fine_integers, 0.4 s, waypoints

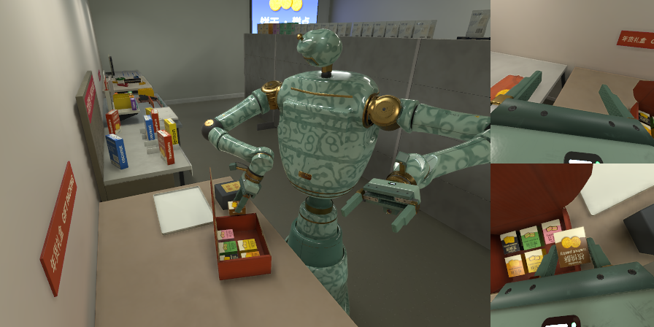R 405 -135 120, 36 -30 -88, -64 -77 0, 54. L 514 381 355, 97 -12 -22, -16 -96 -21, 110. Base. Camera 1104 552 742, -67 -62 -42, -67 74 -1
40501,-13483,12007,27299,-9809,6779,5420,51447,38117,35516,-23780,3989,-19226,11000,0,0,0

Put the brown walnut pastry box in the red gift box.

42718,-7640,11645,27452,-9609,6904,5307,51416,38106,35537,-23773,4002,-19244,11000,-4,10,1
